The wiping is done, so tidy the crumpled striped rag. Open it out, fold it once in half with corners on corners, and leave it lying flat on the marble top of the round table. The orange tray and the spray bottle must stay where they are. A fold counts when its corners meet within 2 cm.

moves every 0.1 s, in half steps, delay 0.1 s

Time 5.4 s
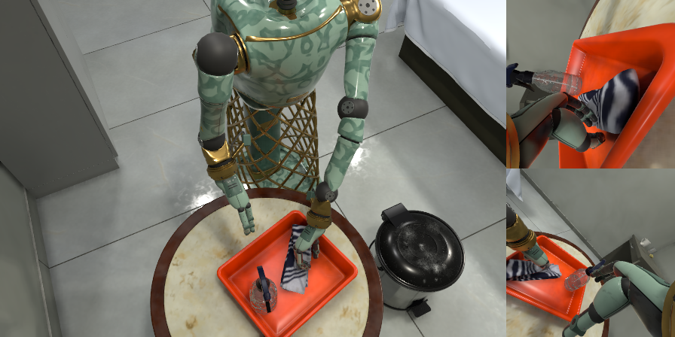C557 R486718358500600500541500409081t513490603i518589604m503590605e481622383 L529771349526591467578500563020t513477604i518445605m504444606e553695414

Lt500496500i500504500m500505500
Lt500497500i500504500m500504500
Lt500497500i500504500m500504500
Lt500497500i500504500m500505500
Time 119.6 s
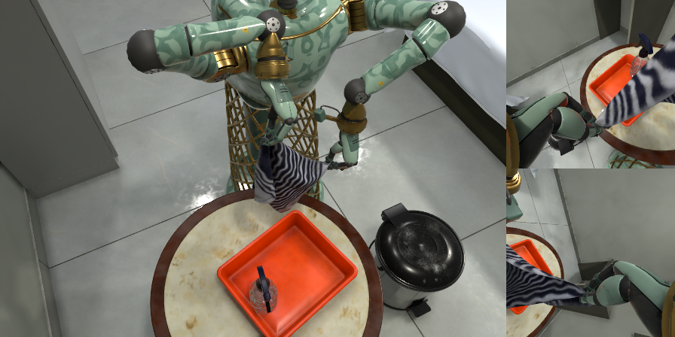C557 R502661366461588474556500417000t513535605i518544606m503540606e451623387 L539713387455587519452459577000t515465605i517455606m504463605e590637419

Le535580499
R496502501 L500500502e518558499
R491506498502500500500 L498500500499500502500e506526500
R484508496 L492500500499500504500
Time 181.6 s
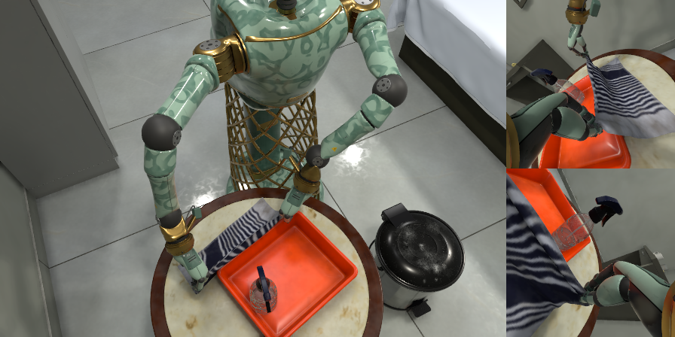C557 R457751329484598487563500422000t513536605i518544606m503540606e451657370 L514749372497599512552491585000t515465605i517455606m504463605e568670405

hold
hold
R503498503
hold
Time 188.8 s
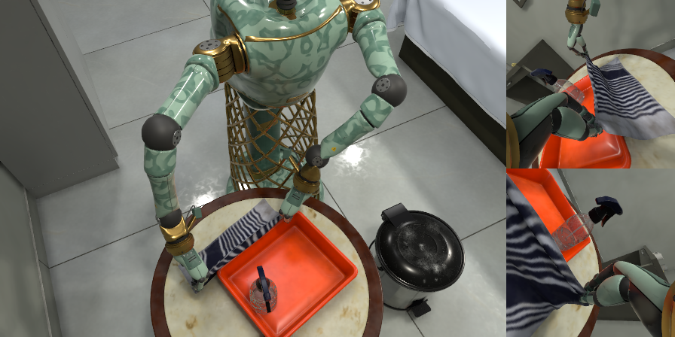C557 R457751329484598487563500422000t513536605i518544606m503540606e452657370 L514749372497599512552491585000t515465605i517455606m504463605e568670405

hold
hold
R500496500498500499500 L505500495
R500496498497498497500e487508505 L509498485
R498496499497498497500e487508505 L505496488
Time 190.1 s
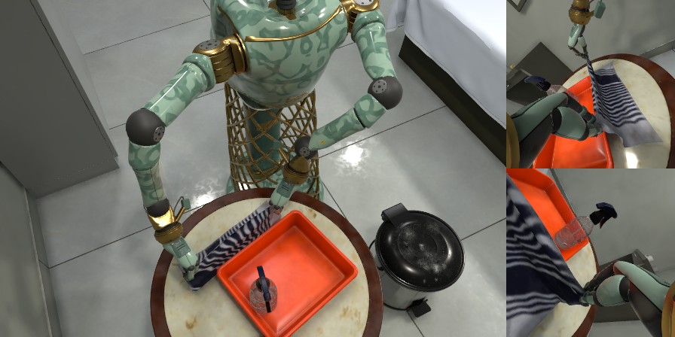C557 R450751336490597479564490424000t513536605i518544606m503540606e442659375 L506749380497599512552491585000t515465605i517455606m504463605e565674405

R481524532495500497500 L480528536
R485528531497498497500 L482532534
R487532528497498497500 L483536531
R488534524495498497500 L486540526e488546518
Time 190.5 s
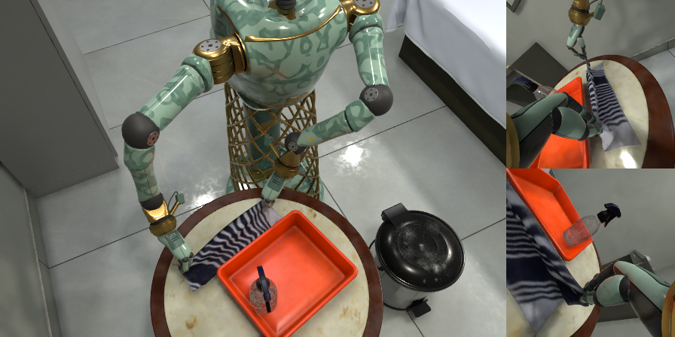C557 R447756341493597477565487425000t513536605i518544606m503540606e439664377 L502755386497599512552491585000t515465605i517455606m504463605e562679406

R490536519 L489540521e493550520
R494536516497500497500 L496538516e490540519
R497534511495500497500 L499536511
R498532509495498497500 L498534509
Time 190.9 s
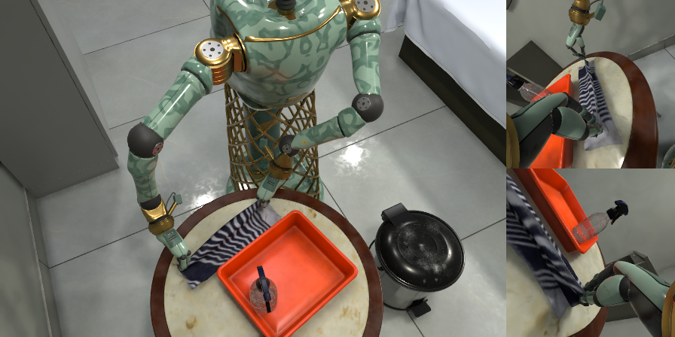C557 R444765345495596474565483426000t513536605i518544606m503540606e440674378 L499764391497599512552491585000t515465605i517455606m504463605e560689410

R500528506495498497500 L498530507
R501516504498500499500 L501518504
hold
hold
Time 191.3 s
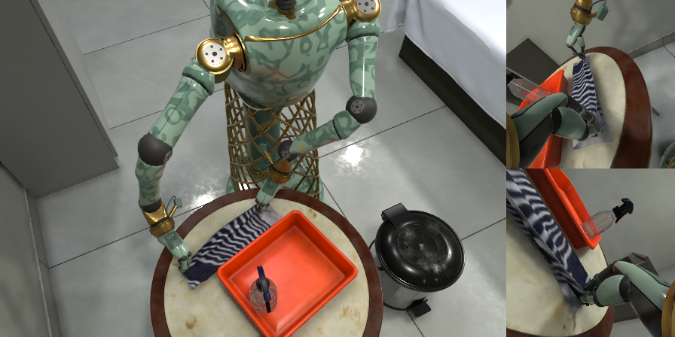C557 R444771346498596471565479427000t513536605i518544606m503540606e442682379 L499770392497599512552491585000t515465605i517455606m504463605e558693413

L500500502
hold
hold
R500484500 L502486501
R501470498 L506472499
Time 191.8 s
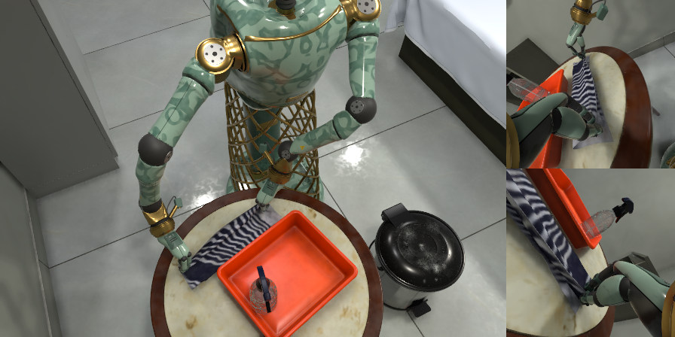C557 R444771346497596471565480427000t513536605i518544606m503540606e442682379 L499770392497599512552491585000t515465605i517455606m504463605e558693413

R503464495 L507466496
R504462493 L509466494
R508462492 L512466491
R512462489 L514464488
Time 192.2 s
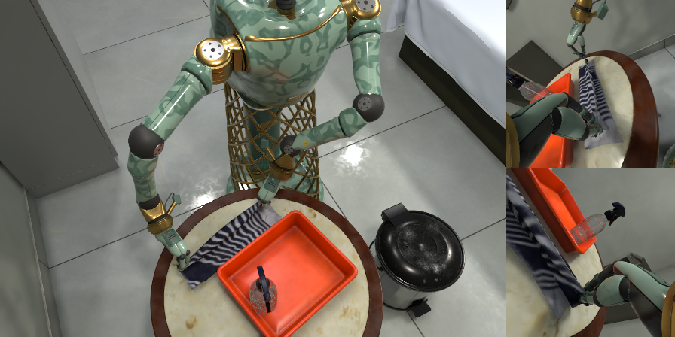C557 R445763344497596471565480427000t513536605i518544606m503540606e439674378 L500762390497599512552491585000t515465605i517455606m504463605e561689410

R514460484 L516462483
R518460481e492462502 L520462480
R521464478 L521466478
R525470475 L521472476
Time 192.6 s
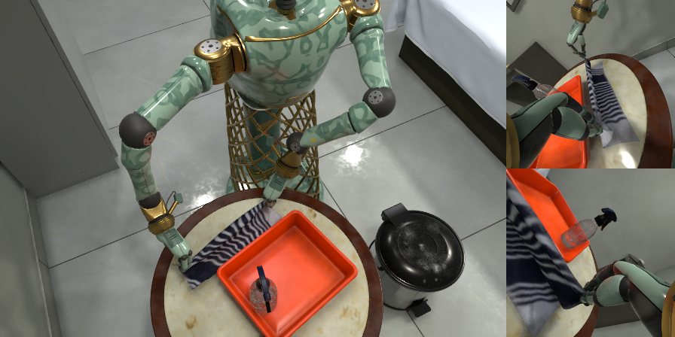C557 R448754340497596471565480427000t513536605i518544606m503540606e437665379 L504754386497599512552491585000t515465605i517455606m504463605e565681407

R527474470 L524476473
R529478468 L527480470
R526482473 L524486473
R521488478 L520490480
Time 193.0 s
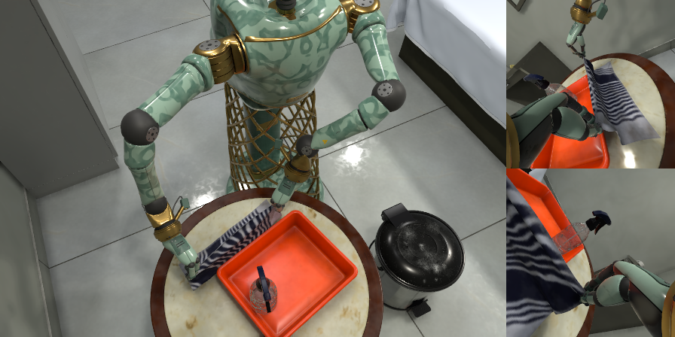C557 R454749332497596471565480427000t513536605i518544606m503540606e441660376 L510749378497599512552491585000t515465605i517455606m504463605e569674406

R513496486 L512498491
R505506497 L506508499
R501518504 L501518504
R500524506 L498526507
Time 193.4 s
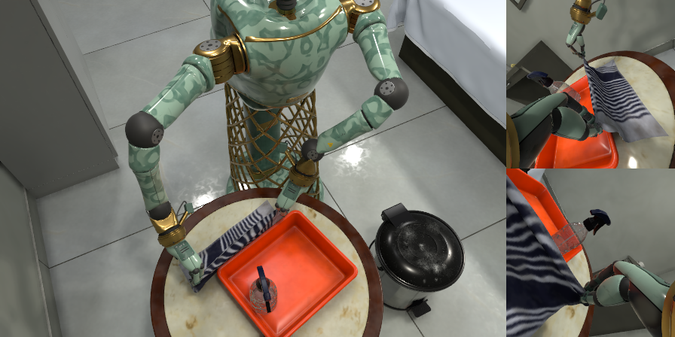C557 R456750330497596471565480427000t513536605i518544606m503540606e442660375 L512750376497599512552491585000t515465605i517455606m504463605e570674406

R498524507 L498526507
R496522509 L498524509
R496520509 L496522509
R497516511 L494518510
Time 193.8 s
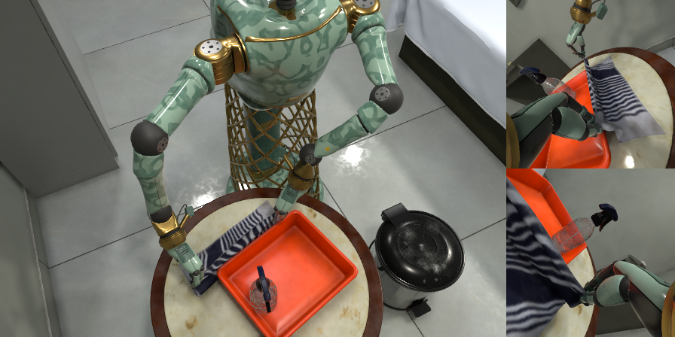C557 R455756331498596471565479427000t513536605i518544606m503540606e444667374 L511756378497599512552491585000t515465605i517455606m504463605e568679407

R496508509 L496510509
R499502504
hold
L500500502
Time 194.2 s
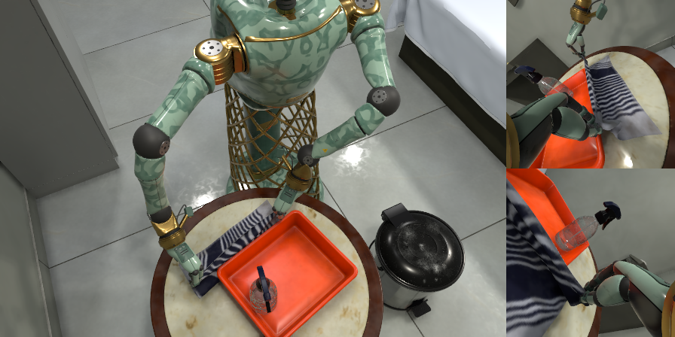C557 R454758332497596471565480427000t513536605i518544606m503540606e444668374 L510758378497599512552491585000t515465605i517455606m504463605e567681407

hold
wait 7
R504492499 L504486501492502494500
R505488497 L506474499484504486500
R506486499 L505472497481504482500
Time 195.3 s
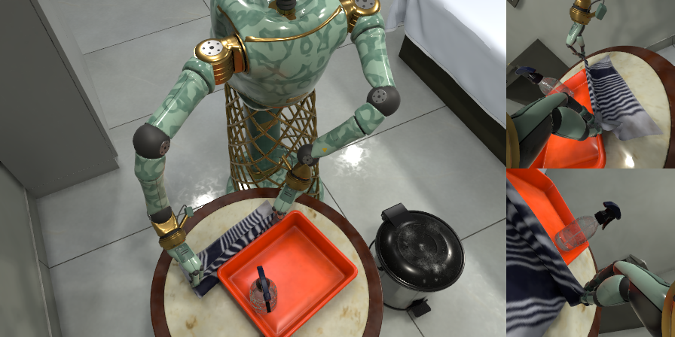C557 R455757332497596471565479427000t513536605i518544606m503540606e444667374 L510756378501600508552493585000t515465605i517455606m504463605e567679407

R504488499 L505476497481504482500
R503486497 L505478497478506479500
R506486499 L507480494476506477500
R506488499 L507484494476506479500
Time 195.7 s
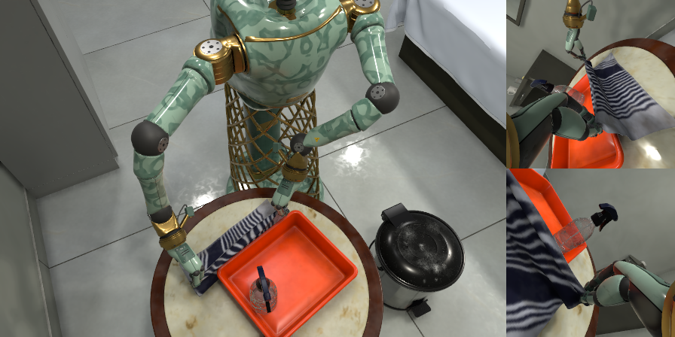C557 R455755331497596471565480427000t513536605i518544606m503540606e444665374 L512751376514599494555497584000t515465605i517455606m504463605e565676405

R504488499 L505488497479506481500
L504496501481506482500
R502500501 L502506501484504486500
R503504503 L500516502487504489500
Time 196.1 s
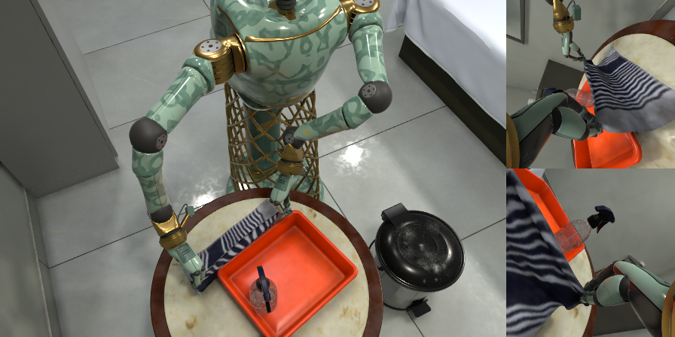C557 R456753330497596471565480427000t513536605i518544606m503540606e443664374 L513748374528593477558503581000t516465605i517455606m504464605e561675405

R503506503 L500520502492504492500
R500506502 L501518504495502495500
R499506504 L500518506
R500508506 L496518509
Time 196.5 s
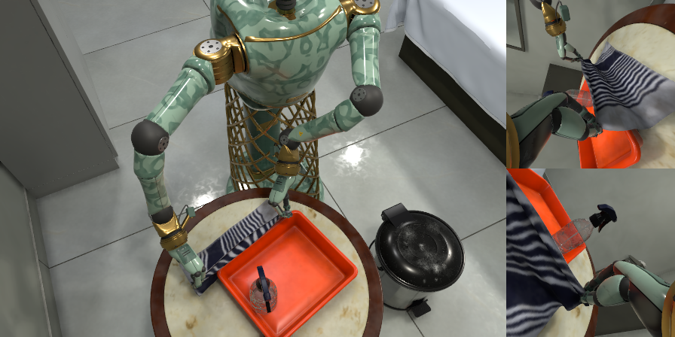C557 R456754330497596471565480427000t513536605i518544606m503540606e444665374 L513752374533589469561505579000t515465605i517455606m504464605e557678406

R498510507 L494516510e496524509
L496510509
R501500504
L502500501
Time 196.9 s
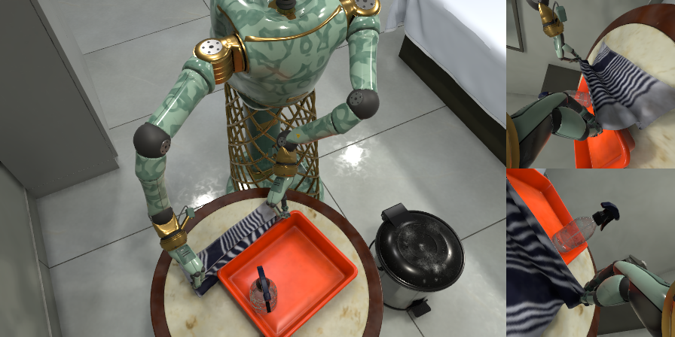C557 R456756331498596471565479427000t513536605i518544606m503540606e445667374 L512755375533589469561505579000t516465605i517455606m504464605e556682407

hold
hold
hold
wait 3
R499494504 L499486504
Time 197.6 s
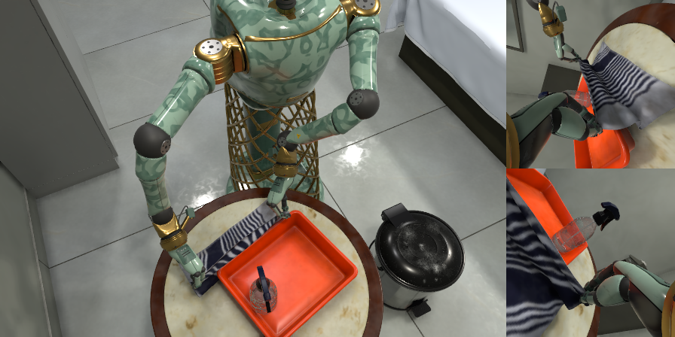C557 R456756331497596471565480427000t513536605i518544606m503540606e445667374 L512755375533589469561505579000t516465605i517455606m504464605e556682407

R499490504 L496472507
R500492506 L494472510
R500494506 L494480510
R500494506 L496488509
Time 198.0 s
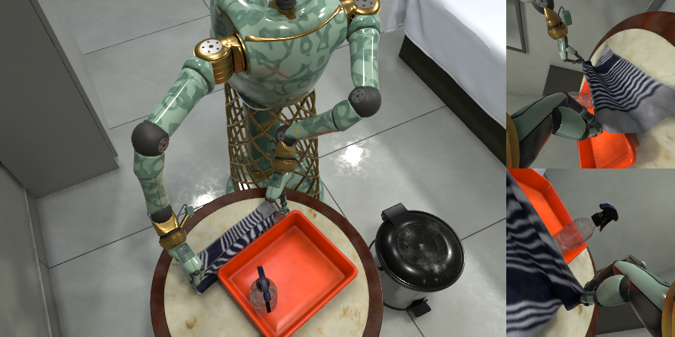C557 R455755331497596471565480427000t513536605i518544606m503540606e444666374 L511750376533589469561505579000t516465605i517455606m504464605e557679406

R498494507 L496492509
R498498507 L496500507
R498500509 L498508507
R496502509 L498516507
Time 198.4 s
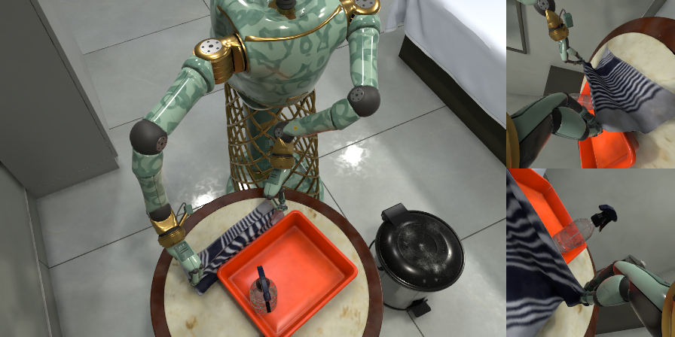C557 R454755332497596471565480427000t513536605i518544606m503540606e443665375 L510750378533589469561505579000t516465605i517455606m504464605e556679406

R494504510 L496522507e496528509
R494506510 L494524510e499534513
R495506512 L495522512e490520509
L496514509e489508505
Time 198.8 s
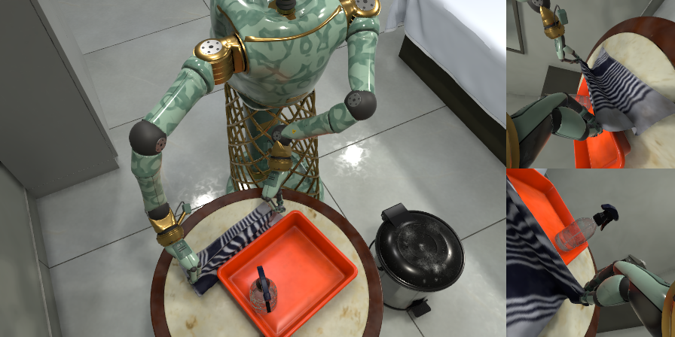C557 R453756334497596471565479427000t513536605i518544606m503540606e442666375 L509755379534589469560505580000t516465605i517455606m504464605e555684408

hold
hold
hold
hold
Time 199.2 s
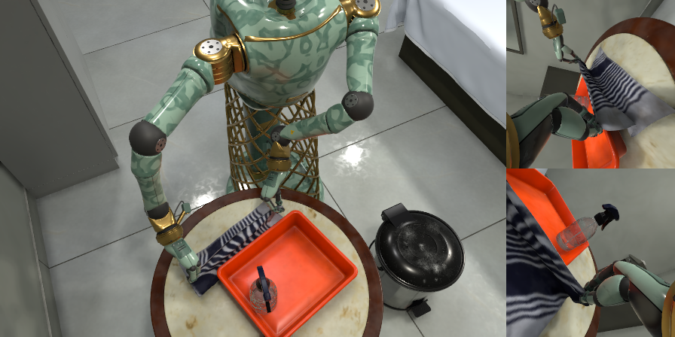C557 R453757334497596471565480427000t513536605i518544606m503540606e442667375 L509756380533589469561505579000t516465605i517455606m504464605e554685408

hold
hold
hold
hold
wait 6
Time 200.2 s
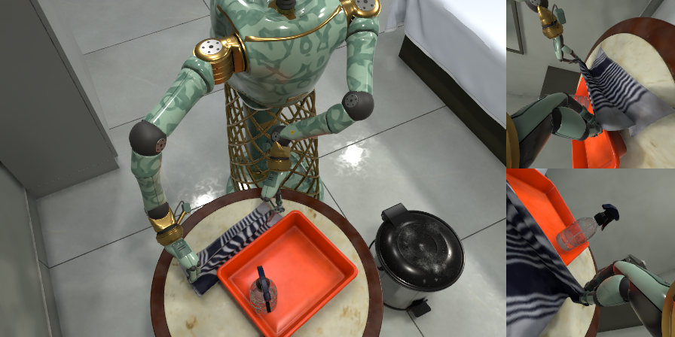C557 R453757334497596471565480427000t513536605i518544606m503540606e442667375 L509756380533589469561505579000t516465605i517455606m504464605e554685408

hold
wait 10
R499478504502500501500 L499482504508498508500
R496460509503502503500e480458509 L498464507517496516500
R493454512505502505500 L497458511520494520500
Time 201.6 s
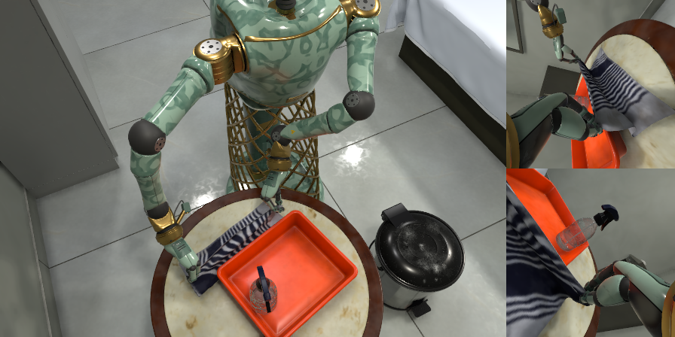C557 R452755334497596472565481427000t513536605i518544606m503540606e442665375 L508754380531591472560504580000t516465605i517455606m504464605e555684408

R491454515505500505500 L493456512522494521500
R490454517506502507500 L489456513522496521500
R487452520508502506500 L486454516520496522500
R481452523510502506500 L485454520522496523500
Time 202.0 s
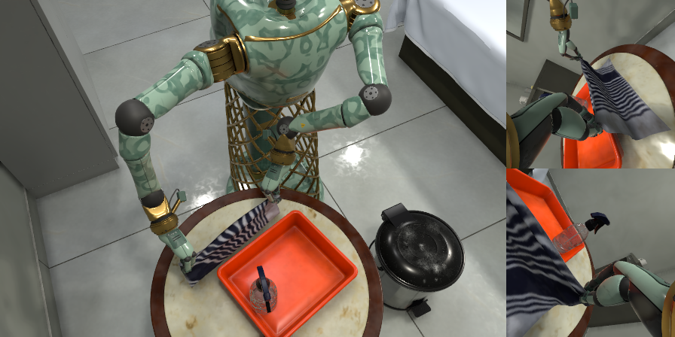C557 R450745337493597476565486425000t513536605i518544606m503540606e439653378 L506745383517598489556500583000t516465605i517455606m504464605e563677406

R480454526510502508500 L481454523522496523500
R478458526508502508500 L479456524520496522500
R475460525506502507500 L477460524520496522500
R472462526505502505500 L475464525520496520500
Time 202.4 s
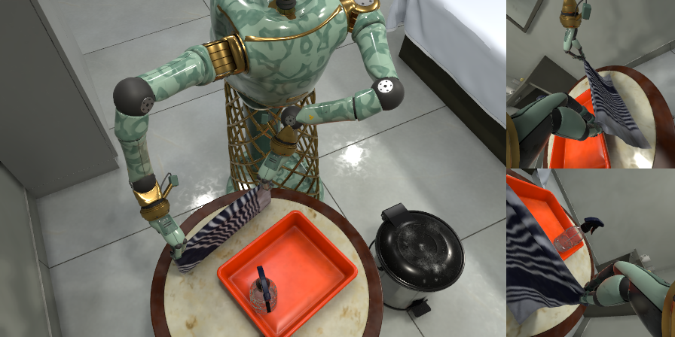C557 R445735343487598483564495423000t513536605i518544606m503540606e442641380 L501734388500600505554496584000t515465605i517455606m504464605e568672405

R472466526505502503500 L473468525517498518500e504504501
R473474525 L475474523515498517500
R479480522502500501500 L479482522512498514500
R484490519 L486490518
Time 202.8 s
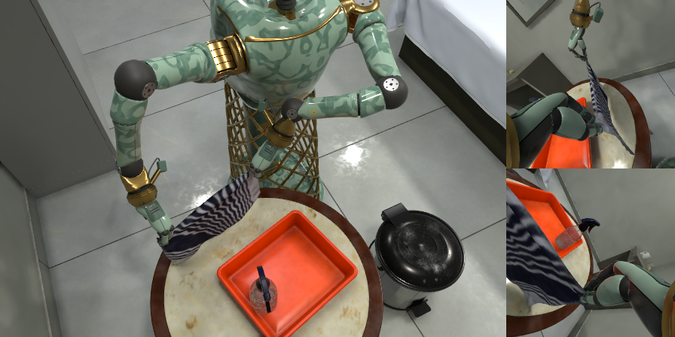C557 R438727348485598486563499422000t513536605i518544606m503540606e444633383 L494727394484597520553492584000t516465605i517455606m504464605e569672405

R489498515 L493498512
R494504510 L496504507
R499508504 L499510504
R504516501 L502518501
